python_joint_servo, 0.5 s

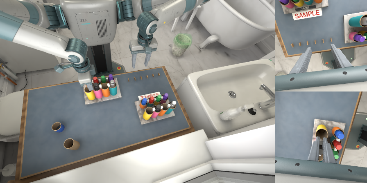R joints 133 25 -124 115 -57 65 -16, 504 -103 145, 0 0 -100, -100 5 0, 11. L joints 133 41 -113 124 120 -80 70, 454 189 185, 0 0 -100, -5 -100 0, 64. Torso joints 533. Base. Camera 901 -46 778, -42 24 -88, 32 94 11
right.servo_j([2.326, 0.429, -2.160, 2.012, -0.997, 1.136, -0.274])
right.gripper.move(0.011)
left.servo_j([2.320, 0.724, -1.974, 2.170, 2.095, -1.388, 1.229])
left.gripper.move(0.064)
torso.move(0.533)
base.move(0.000, 0.000, 0.000)

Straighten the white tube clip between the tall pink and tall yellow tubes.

right.servo_j([2.310, 0.427, -2.169, 2.020, -1.017, 1.119, -0.264])
right.gripper.move(0.000)
left.servo_j([2.319, 0.723, -1.974, 2.168, 2.096, -1.388, 1.227])
